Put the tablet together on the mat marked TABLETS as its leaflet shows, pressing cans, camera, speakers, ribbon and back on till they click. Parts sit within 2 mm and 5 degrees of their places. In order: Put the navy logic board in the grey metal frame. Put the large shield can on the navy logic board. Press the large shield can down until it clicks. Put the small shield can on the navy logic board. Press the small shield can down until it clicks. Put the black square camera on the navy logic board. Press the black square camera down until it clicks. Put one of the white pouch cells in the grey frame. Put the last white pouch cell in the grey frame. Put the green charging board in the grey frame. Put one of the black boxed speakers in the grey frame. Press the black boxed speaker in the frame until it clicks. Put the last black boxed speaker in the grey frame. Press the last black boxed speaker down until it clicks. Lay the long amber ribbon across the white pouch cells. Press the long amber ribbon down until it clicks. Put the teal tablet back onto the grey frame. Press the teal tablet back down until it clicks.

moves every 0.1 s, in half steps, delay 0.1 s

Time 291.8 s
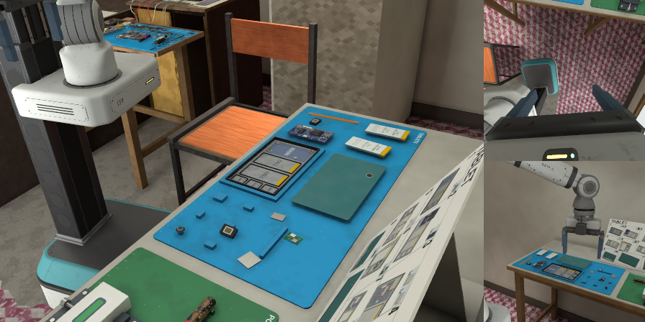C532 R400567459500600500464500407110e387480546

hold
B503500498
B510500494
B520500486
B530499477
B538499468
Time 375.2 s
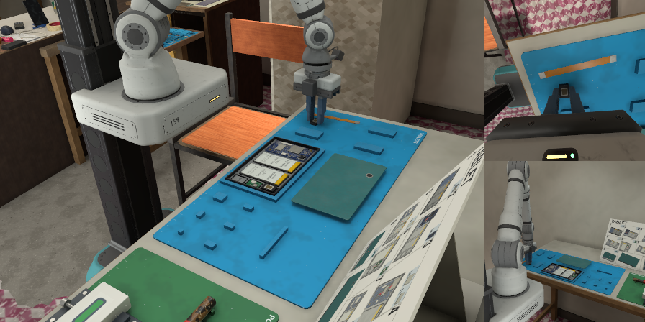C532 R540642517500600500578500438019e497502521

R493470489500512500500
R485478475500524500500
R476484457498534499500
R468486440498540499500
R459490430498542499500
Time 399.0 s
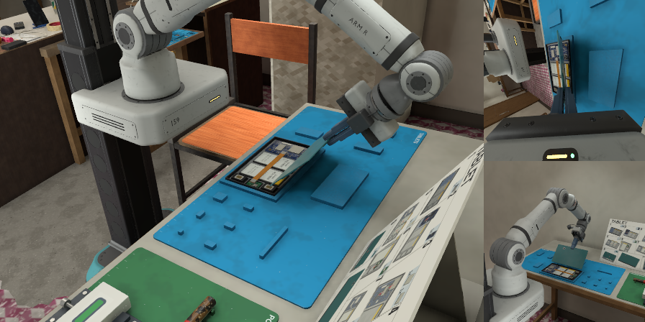C532 R536618450439569540557573462003e505533475

R431516543514500521500
R434516542514500521500
R442518538513500519500
R458522528510500516500
R473524517508500514500
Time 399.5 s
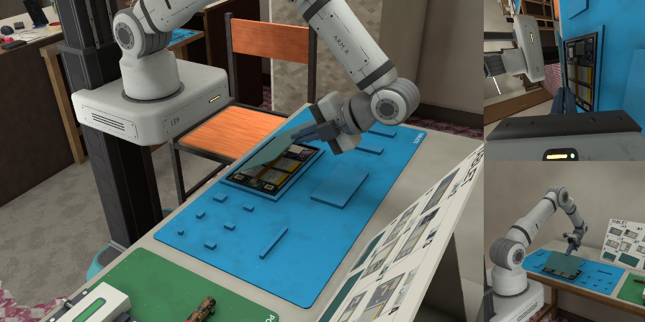C532 R520622460429552547544585472003e504532475

R489516507
R497506503
hold
hold
hold
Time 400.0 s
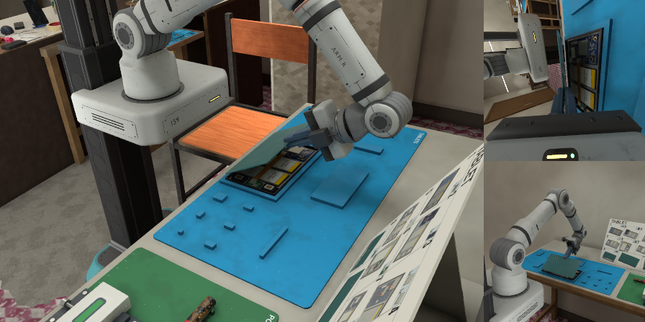C532 R518625462427548548540588474003e506534474

R500506500
R498510501
R500512500
R500506500
hold
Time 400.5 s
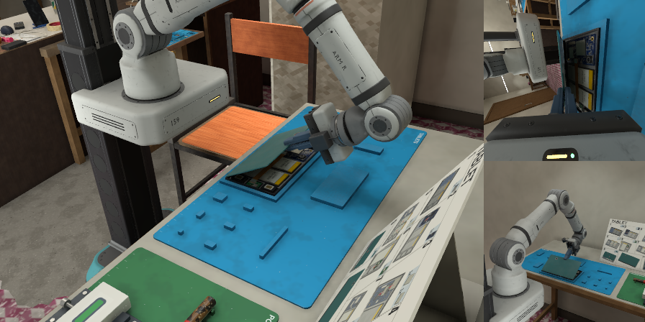C532 R518627462427548548540588474003e506535474

hold
hold
hold
R498500501499500498524
hold
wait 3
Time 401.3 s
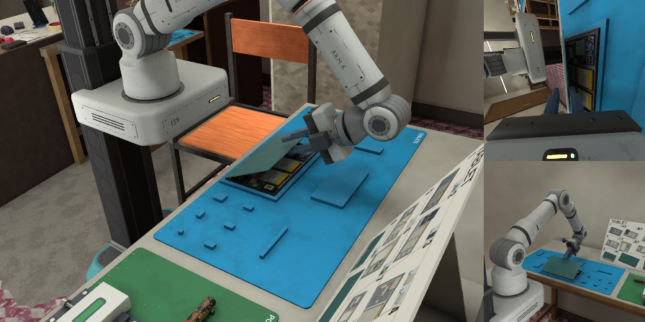C532 R517627462427549548541587473024e506535474

hold
R504506499497500497500
R507518496494500491500
R511526493493500487500
R510528491493500489500
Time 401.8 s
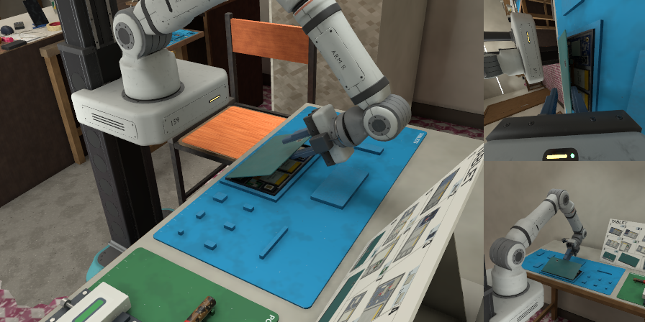C532 R518629461429552547544585471027e506535474

R511528493
R509526494497500497500
R507520496497500497500
R505514497
R505508497
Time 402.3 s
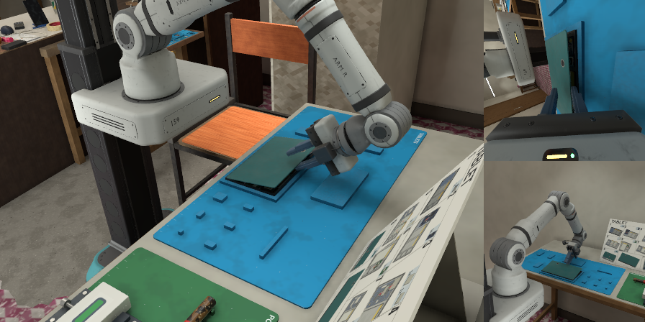C532 R521635460432557545548582468027e507538473

R505504497
R507500496
R507500496
R509498494
R511490493
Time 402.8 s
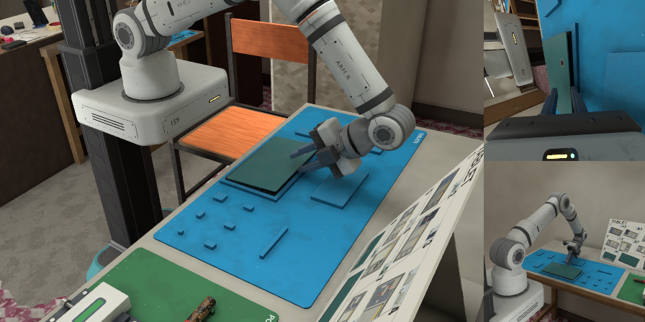C532 R522636459432557545548582468027e508540472

R507488494497500495500
R499492498492500486500
R491498504486500477474
R484500508482500472500
R478502510479500468500
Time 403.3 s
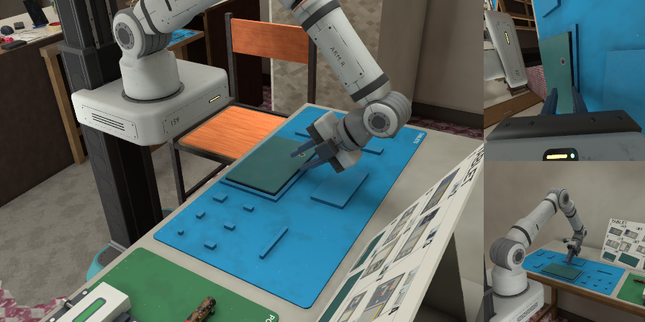C532 R523635458438568541556574463026e505534474

R476504510479500468500
R476504510479500468500
R478504512480500470500
R476502512480500470500
R476502512479500468500
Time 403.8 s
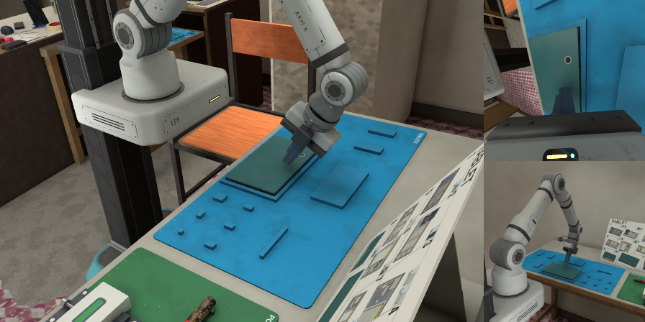C532 R517636461459587527573549452000e495515480

R478502510479500468500
R478502510479500468500
R478502510482500470500
R480504509482500470500
R485504506482500472500
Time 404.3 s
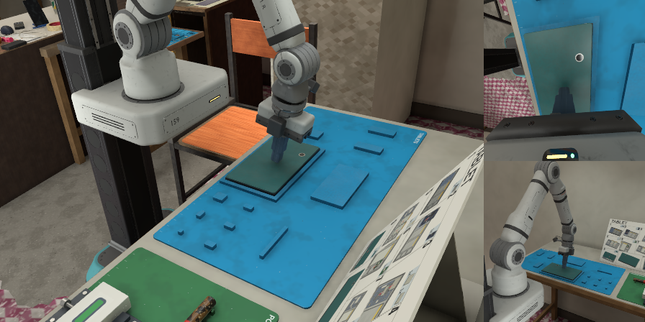C532 R511637464485598510582518446000e483502488

R493506504483500475500
R496506501488500485500
R498504501494500493500
hold
hold
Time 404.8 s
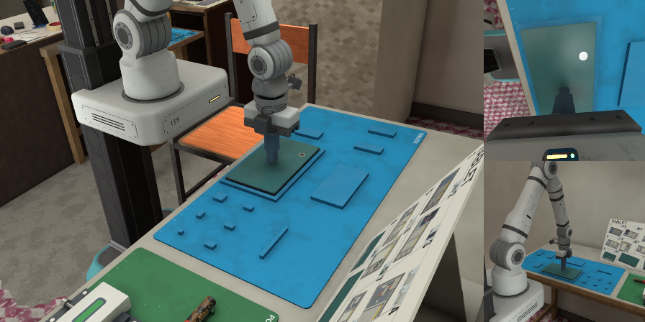C532 R509638464500600500583500445000e477497491

R500504500
R500508500
R500510500
R500508500
R500508500
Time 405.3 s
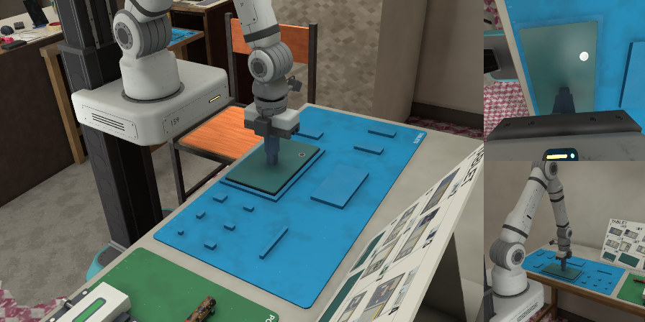C532 R509640464499600500583501445000e478498490

R500508500
R500510500
R500514500
R500518500502500499500
R500520500
R500520500
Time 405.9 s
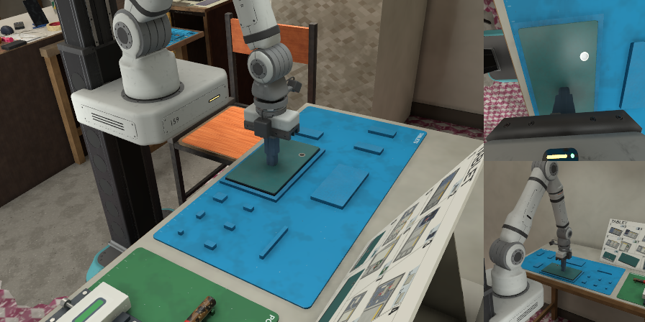C532 R509640464500600500583500445000e479498490

hold
hold
R500504500500500500500
R500488500500500500540
R500470500500500500540
R498454501500500500540
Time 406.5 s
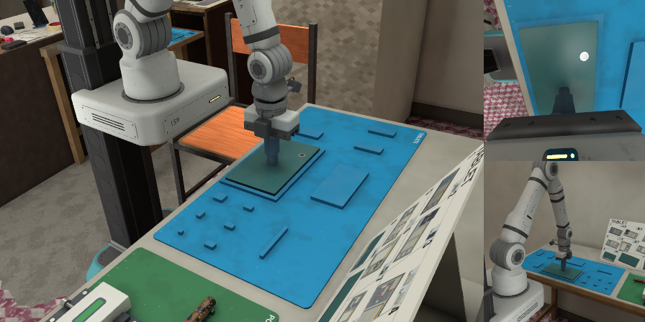C532 R509640464500600500583500445000e478498490

R498436499500500500540
R497420497500500500540
R498410494500500500540
R497416497500500500540
R499436496500500500540
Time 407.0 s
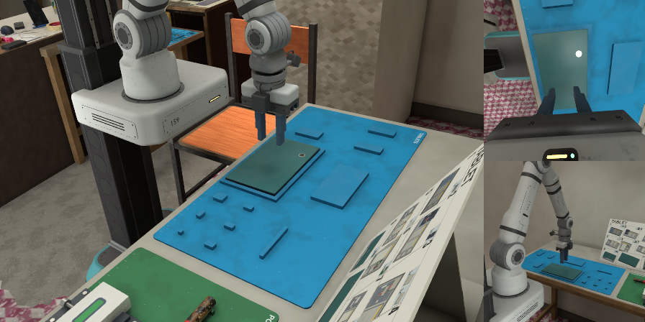C532 R509623464500600500584500445040e467489499

R499458498500500500540
R499480498501500502540
R500494500501500502540
R500500500500500500534
hold
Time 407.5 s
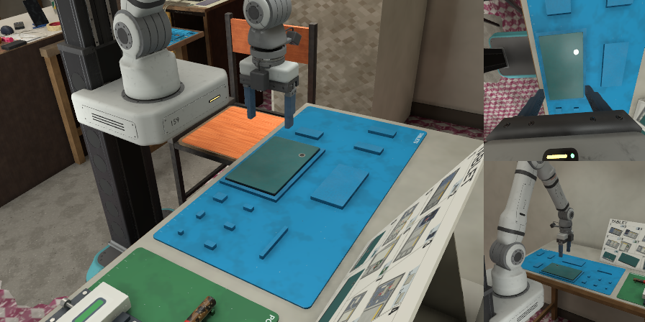C532 R509613463500600500584501445085e462486504

hold
hold
hold
hold
hold
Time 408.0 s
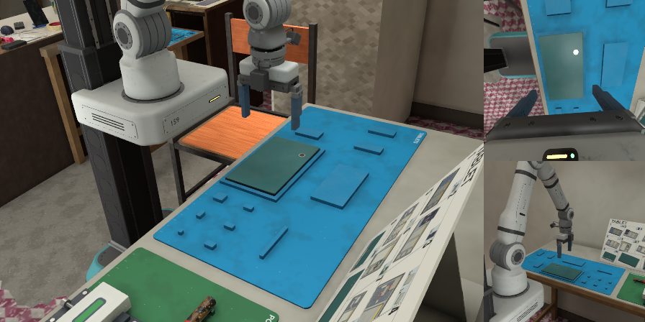C532 R509613463500600500584500445110e462486504

hold
hold
hold
hold
hold
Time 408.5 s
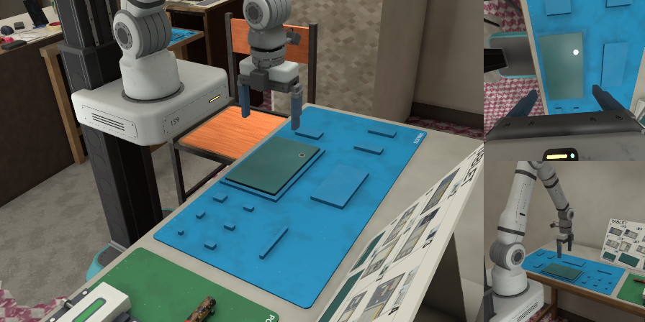C532 R509613463500600500584500445110e462486504

done
